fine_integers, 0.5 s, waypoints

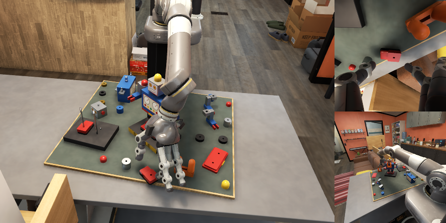R 893 -8 74, 26 -26 -93, 72 69 0, 78, tips 0 -52 176, 30 122 159, 0 49 178, -30 123 159. Base. Camera 1499 43 752, -80 -1 -60, -4 100 5
89325,-760,7388,10939,25638,-2043,7756,0,-5154,17609,3034,12227,15921,0,4932,17771,-3034,12269,15885,0,0,0

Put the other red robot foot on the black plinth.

89235,-591,3607,11379,25457,-2259,7764,0,-5114,17607,3034,12545,15608,0,4951,17747,-3034,12519,15642,-5,0,5
